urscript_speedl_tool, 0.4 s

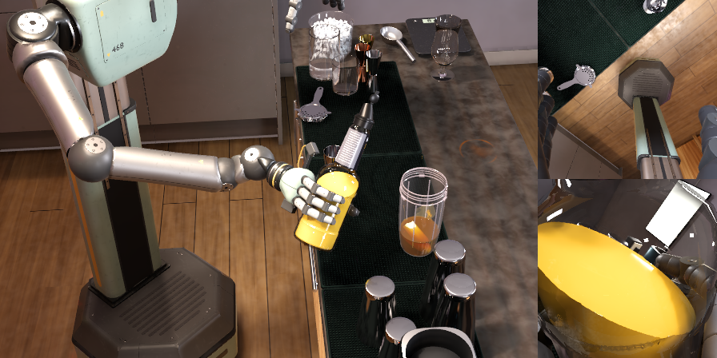R 102 1103 1236, 74 1 -68, -54 -60 -59, 55, tips 0 -40 144, 23 33 145, 0 33 145, -23 33 145. L 62 893 1669, 0 100 0, -68 0 -73, 126, tips 0 76 145, 23 -74 147, 0 -74 147, -23 -74 147. Camera 1323, -3 64 77, 100 4 0

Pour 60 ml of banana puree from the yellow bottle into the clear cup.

speedl(in_tool([0.016, -0.099, -0.044, 0.46, 0.26, 0.46]), a=5) # right
rq_move(173) # right
set_thumb([0.000, 0.000, 0.000]) # right
set_index([0.000, 0.000, 0.000]) # right
set_middle([0.000, 0.000, 0.000]) # right
set_ring([0.000, 0.000, 0.000]) # right
speedl(in_tool([0.000, 0.000, 0.000, 0.00, 0.00, 0.00]), a=5) # left
rq_move(0) # left
set_thumb([0.000, 0.000, 0.000]) # left
set_index([0.000, 0.000, 0.000]) # left
set_middle([0.000, 0.000, 0.000]) # left
set_ring([0.000, 0.000, 0.000]) # left
